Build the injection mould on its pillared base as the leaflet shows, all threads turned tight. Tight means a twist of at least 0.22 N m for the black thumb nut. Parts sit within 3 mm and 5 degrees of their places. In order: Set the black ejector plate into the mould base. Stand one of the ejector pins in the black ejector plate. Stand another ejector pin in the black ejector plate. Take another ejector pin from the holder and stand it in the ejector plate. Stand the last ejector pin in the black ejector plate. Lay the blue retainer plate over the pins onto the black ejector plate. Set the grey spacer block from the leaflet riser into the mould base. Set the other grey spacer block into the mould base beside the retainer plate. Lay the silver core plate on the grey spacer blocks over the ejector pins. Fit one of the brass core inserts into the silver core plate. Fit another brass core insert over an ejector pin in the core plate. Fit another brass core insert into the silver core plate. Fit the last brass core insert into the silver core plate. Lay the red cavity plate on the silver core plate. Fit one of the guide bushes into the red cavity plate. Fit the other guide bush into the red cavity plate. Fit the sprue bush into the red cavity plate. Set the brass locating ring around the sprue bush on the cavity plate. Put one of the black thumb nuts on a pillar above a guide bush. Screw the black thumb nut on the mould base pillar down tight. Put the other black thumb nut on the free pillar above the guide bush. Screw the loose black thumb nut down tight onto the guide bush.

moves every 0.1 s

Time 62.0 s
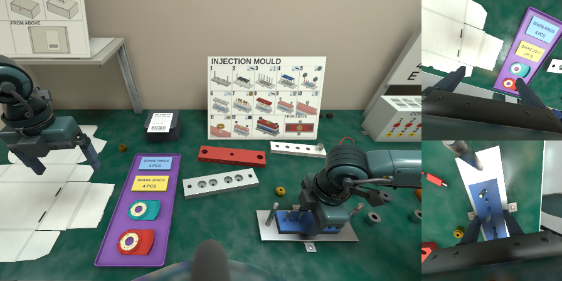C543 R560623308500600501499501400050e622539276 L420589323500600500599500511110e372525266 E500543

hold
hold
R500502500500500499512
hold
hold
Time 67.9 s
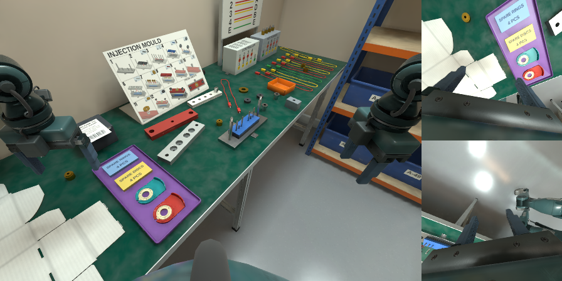C543 R579588322500600500499500400062e628529264 L420588323500600500599500511110e372525266 E500543

E516500
E544500
E578500
E606500
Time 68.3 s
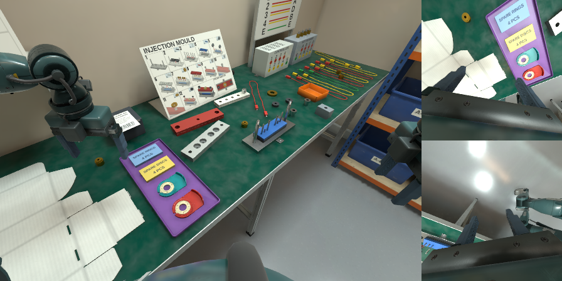C543 R596588305500600500480500402062e632529238 L439588336500600500600500491110e381525290 E511543

E619500
E613500
E588500
E553500
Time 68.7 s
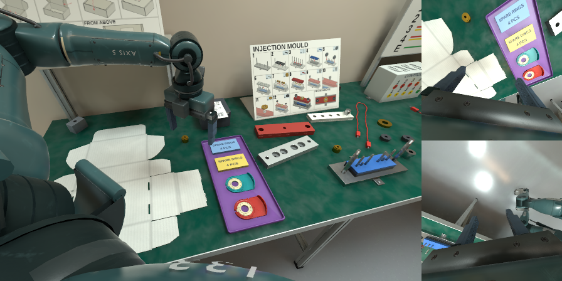C543 R619588255500600500439500421062e622529180 L491588352500600500586500449110e419525335 E537543

hold
hold
hold
hold
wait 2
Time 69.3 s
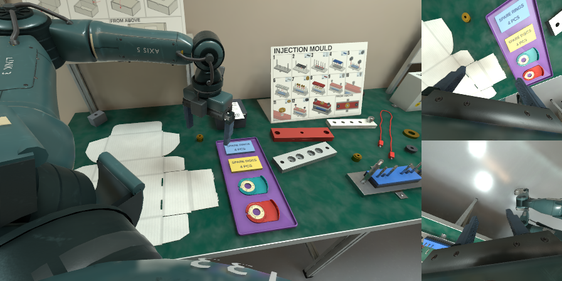C543 R620588249500600500435500424062e620529173 L498588352500600500583500444110e425525339 E540543

L493503503498486501466
L486506506496472502500
L483508507494464502500
L484508506494463501500
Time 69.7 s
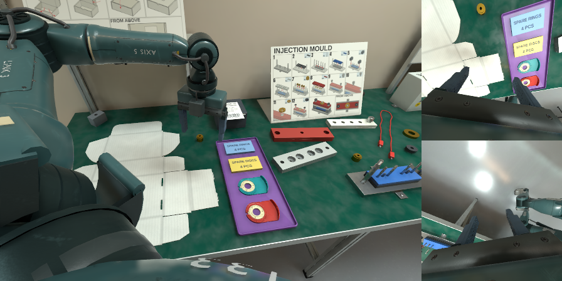C543 R620588249500600500435500424062e620529173 L495590354499600496594500467096e422527338 E540543

L485507505493463501500
L486506506493462500500
L487506506494462499500e486507492
L487506506494463498500e484506490
